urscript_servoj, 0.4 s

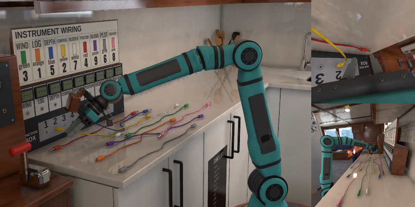R joints -35 6 100 23 25 -30, 740 504 58, 51 57 -64, -75 66 0, 38. Camera -210 1647 541, 44 -86 -25, -89 -45 -2
servoj([-0.6188, 0.1032, 1.7459, 0.3931, 0.4314, -0.5260])
rq_move(166)

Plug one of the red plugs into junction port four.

servoj([-0.6322, 0.1759, 1.7062, 0.3992, 0.3957, -0.5287])
